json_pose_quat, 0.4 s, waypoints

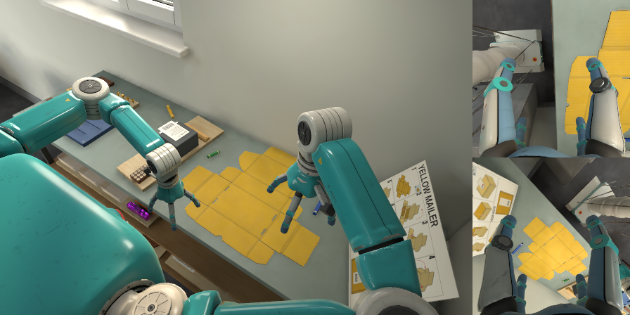R 391 -344 1176, 1 0 -100, 0 100 0, 126, tips 0 -73 123, 72 0 123, 0 72 123, -72 0 123. L 335 10 935, 1 0 -100, 74 67 0, 126, tips 0 73 123, 73 0 123, 0 -73 123, -73 0 123. Base. Camera -2 -419 1699, 59 37 -72, 56 -83 3
{"right": {"position": [0.391, -0.344, 1.176], "rotation": [0.003, 0.000, 1.000, -0.002], "gripper": 0.126, "thumb": [0.000, -0.073, 0.123], "index": [0.072, 0.000, 0.123], "middle": [0.000, 0.072, 0.123], "ring": [-0.072, 0.000, 0.123]}, "left": {"position": [0.335, 0.010, 0.935], "rotation": [0.004, 0.404, 0.915, 0.001], "gripper": 0.126, "thumb": [0.000, 0.073, 0.123], "index": [0.073, 0.000, 0.123], "middle": [0.000, -0.073, 0.123], "ring": [-0.073, 0.000, 0.123]}, "base": [0.000, 0.000, 0.000]}

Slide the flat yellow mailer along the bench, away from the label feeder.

{"right": {"position": [0.423, -0.326, 1.129], "rotation": [0.003, -0.052, 0.999, -0.002]}, "left": {"position": [0.334, -0.001, 0.924], "rotation": [0.025, 0.398, 0.917, 0.010], "gripper": 0.107, "thumb": [0.000, 0.061, 0.123], "index": [0.061, 0.000, 0.123], "middle": [0.000, -0.061, 0.123], "ring": [-0.061, 0.000, 0.123]}, "base": [0.000, 0.000, 0.001]}
